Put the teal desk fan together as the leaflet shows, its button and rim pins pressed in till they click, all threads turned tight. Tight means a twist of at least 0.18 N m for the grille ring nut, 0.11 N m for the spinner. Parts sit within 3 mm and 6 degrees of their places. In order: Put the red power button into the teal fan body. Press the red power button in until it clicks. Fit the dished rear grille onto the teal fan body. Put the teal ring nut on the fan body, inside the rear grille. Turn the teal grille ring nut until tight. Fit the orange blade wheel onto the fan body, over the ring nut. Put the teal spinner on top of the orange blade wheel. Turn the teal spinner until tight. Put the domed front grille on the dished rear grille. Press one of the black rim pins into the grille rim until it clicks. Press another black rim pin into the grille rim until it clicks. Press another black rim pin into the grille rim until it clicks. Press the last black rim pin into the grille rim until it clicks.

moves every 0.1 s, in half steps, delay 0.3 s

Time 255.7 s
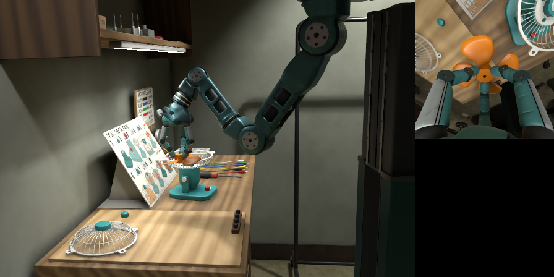C511 R477570572500600500597500523027t500478652i518511652m480511652e536557548

R511496621
R509506606501496501500
R507510584501490501500
R504508554501490501500
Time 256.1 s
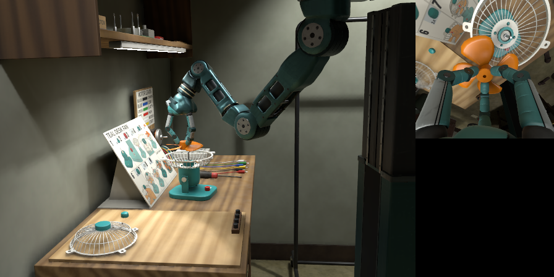C511 R479566600501600499599499510027t500478652i518511652m480511652e535549563

R502506528
R499504514503498500500
R500500508503498500500
hold
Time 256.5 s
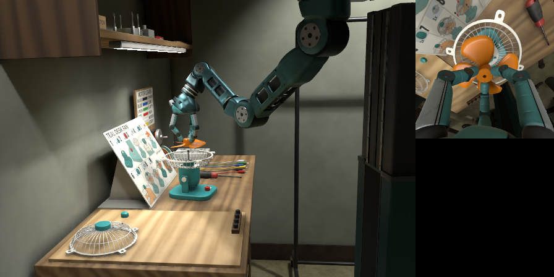C511 R481568616500600499599500516027t500478652i518511652m480511652e535541574

R500500503t500511495i487492494m513491494
hold
hold
hold
